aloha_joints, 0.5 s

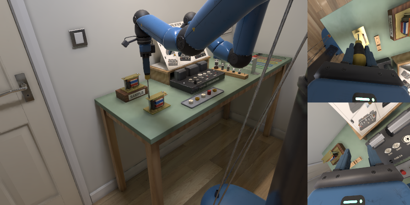R joints 35 1 123 0 -90 -149, 448 -476 236, 45 -32 -83, -84 -45 -28, 50. L joints -41 44 62 0 -106 -116, 526 -177 235, 0 1 -100, 38 -92 0, 30. Torso joints 797. Base. Camera 211 691 538, 28 -84 -47, -96 -28 -7
[-0.723, 0.772, 1.075, -0.007, -1.848, -2.026, 0.32, 0.614, 0.012, 2.139, -0.002, -1.562, -2.601, 0.53, 0.797, 0.000, 0.000, 0.000]

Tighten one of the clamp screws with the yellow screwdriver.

[-0.723, 0.759, 1.103, -0.004, -1.858, -2.812, 0.00, 0.614, 0.012, 2.140, -0.002, -1.563, -2.601, 0.53, 0.797, 0.000, 0.000, 0.000]
